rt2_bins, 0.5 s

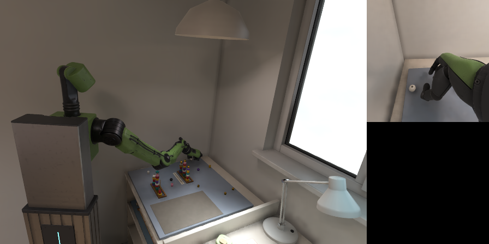R 591 -608 818, 49 -4 -87, 5 -100 7, 17, tips 17 24 106, 17 69 108, 6 44 74, -10 41 66. Base. Camera -880 -464 1624, 94 -3 -33, -1 -100 7

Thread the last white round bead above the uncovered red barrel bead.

0 139 133 119 135 125 128 208 128 128 128 128 128 128 128 128 128 128 128 128 128 128 128
